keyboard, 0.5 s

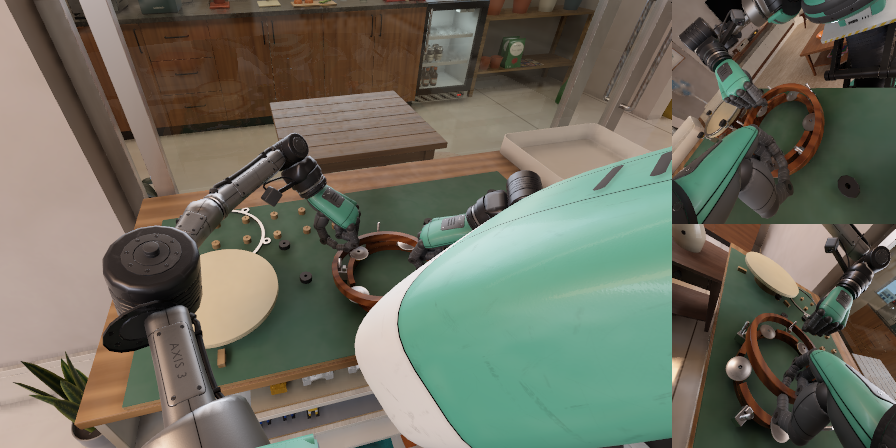R 178 508 464, 0 100 1, -94 0 34, 1, tips 18 34 106, 20 55 109, 7 45 63, -10 43 56, -22 42 51. L -2 510 532, -1 100 0, -94 -1 35, 0, tips 17 -39 106, 19 -51 108, 6 -44 68, -10 -41 61, -22 -40 55. Base. Camera 569, -1 64 77, 100 1 0

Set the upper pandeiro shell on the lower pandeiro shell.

R> x1 L> f3 s2 e2 z15 thumb 0 15 3 index -3 -18 2 middle 0 -1 4 ring -1 0 3 little 0 0 4
